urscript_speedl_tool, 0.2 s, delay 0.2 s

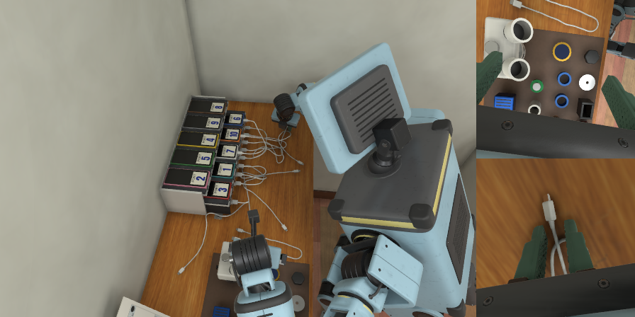R 166 1109 1049, 14 94 31, 91 1 -42, 21. L 16 847 354, 10 91 40, 97 0 -24, 110. Base. Camera 1125, -4 78 62, 100 5 0

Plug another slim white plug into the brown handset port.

speedl(in_tool([0.000, 0.000, 0.000, 0.00, 0.00, 0.00]), a=5) # right
rq_move(207) # right
speedl(in_tool([0.000, 0.000, 0.000, 0.00, 0.00, 0.00]), a=5) # left
rq_move(1) # left
set_base([0.000, 0.000, 0.00])
